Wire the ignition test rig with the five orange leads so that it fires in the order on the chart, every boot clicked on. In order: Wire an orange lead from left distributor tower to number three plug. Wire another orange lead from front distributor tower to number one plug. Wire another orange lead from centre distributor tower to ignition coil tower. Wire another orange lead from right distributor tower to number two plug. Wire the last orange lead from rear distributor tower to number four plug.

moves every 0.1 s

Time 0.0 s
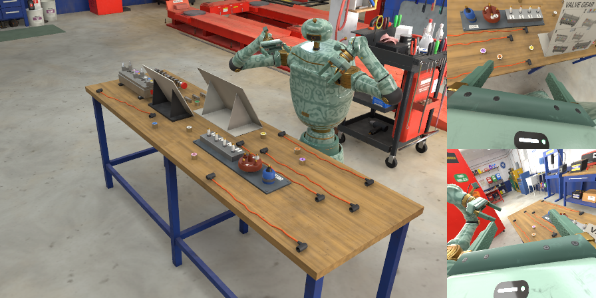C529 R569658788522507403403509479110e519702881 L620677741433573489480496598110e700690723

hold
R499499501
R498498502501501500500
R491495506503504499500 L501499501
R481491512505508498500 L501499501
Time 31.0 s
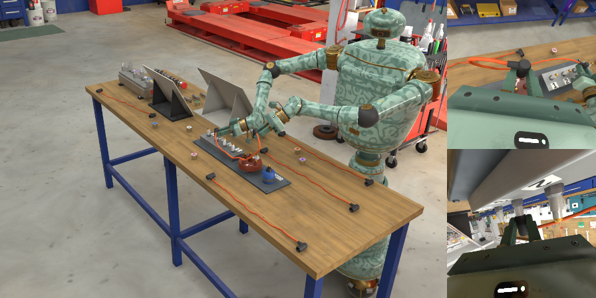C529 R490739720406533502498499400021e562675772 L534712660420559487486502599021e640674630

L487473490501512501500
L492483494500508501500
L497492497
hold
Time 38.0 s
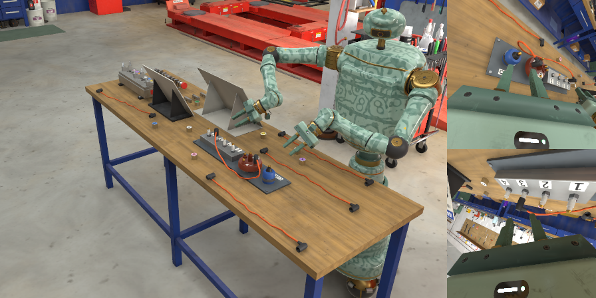C529 R512723718417556505530552420034e561659780 L568723649424563487449453572034e668700613

R513494497525484486500e499486496 L531494478523476502500
R513495497524483486500e499485495 L531495478523475502500
R513496497523482486500 L532496478523475502500
R513496497522481486500 L532498478522475503500
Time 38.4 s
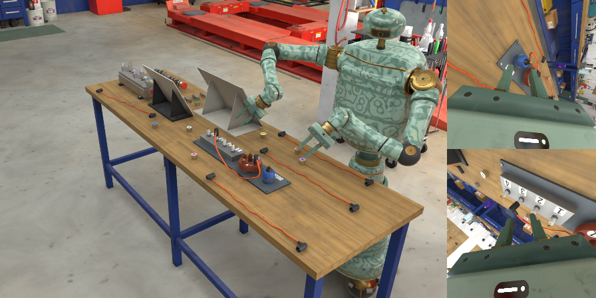C529 R519721716430571509563567461034e561652778 L584720638428567482431431522034e680706611

R513497497521481486500 L531499478522474503500
R513498497520480485500 L531500478522474503500
R513498497519478485500 L532501478521474504500
R514499497518477485500 L532502478521474505500
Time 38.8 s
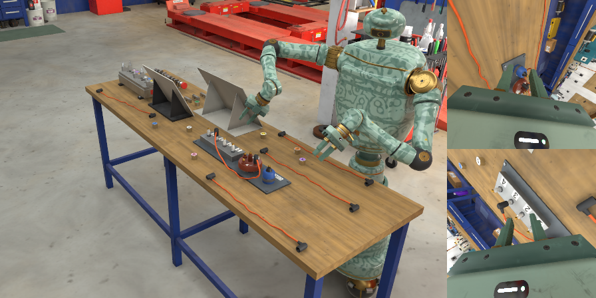C529 R525720715444582512583556504034e561649776 L598720629432569477437428472034e693712611

R514499497516477485500 L532503478521473505500
R514500497515476485500 L531505478521473505500
R514501497515475484500 L531507478520473505500e529510509
R514501496513475484500 L529508476520473506500e529510510
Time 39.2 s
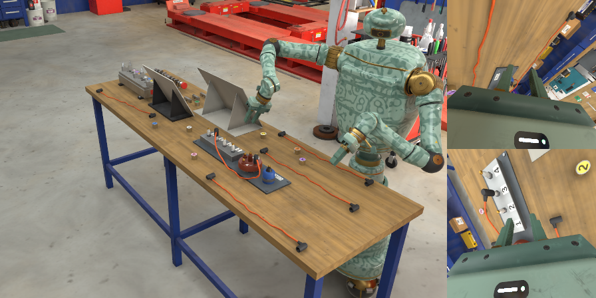C529 R531720713460591515584529546034e560647774 L611722619436572473463440429034e706716614

R514502496512475484500 L528510475519473506500
R514503497511474484500 L527512474519473506500
R513503497509474484500 L527512474518473507500
R514504497507473483500 L529513475517472508500
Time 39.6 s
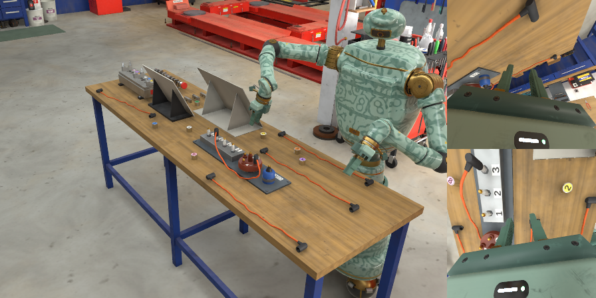C529 R536721712475595517566504575034e560648772 L622727608440574469497459409034e719718618

R514504496506473483500 L530513476517472508500
R514505497505473484500 L532513478517473508500
R514506497504472483500e499505494 L534512481516473508500e527505523
R515507497502472483500 L533510486514476507500
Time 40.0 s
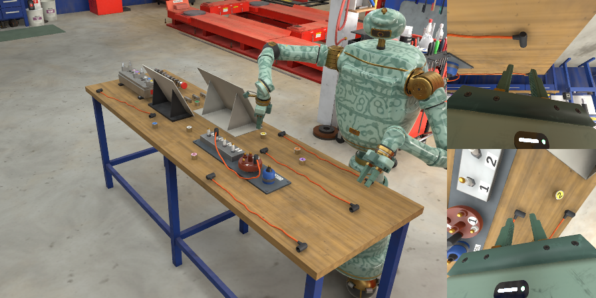C529 R543724710495598518521483596034e559651769 L638733598445576464544490411034e732720626

R514507497501472483500 L528507491511481506500
R514508497500473483500 L517504495506488504500
R514508496498473483500 L507502498503494501500
R513509496497473483500 L503501500501498500500
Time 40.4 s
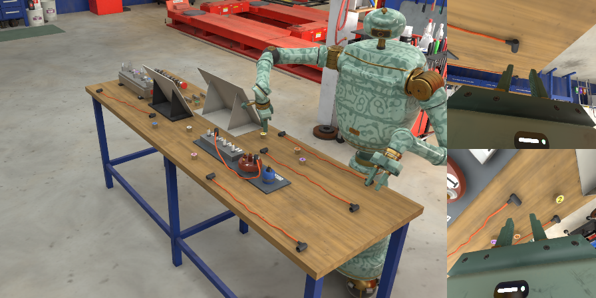C529 R549728709513597519476484596034e559656767 L644735596448577463558500419034e738721631

R513510497496474483500
R512509497495477485500
R510508498495481488500
R507505499497488493500
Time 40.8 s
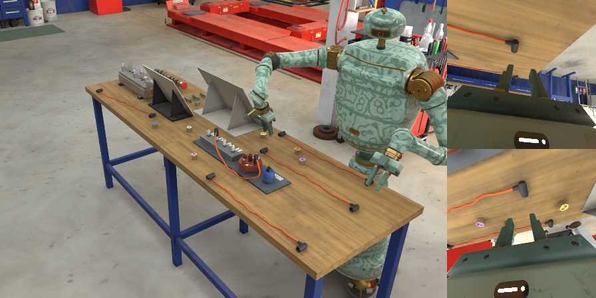C529 R554732707527594520444499583034e559662764 L645735596447576462558500419034e738721632

R503503499499495497500
hold
hold
hold
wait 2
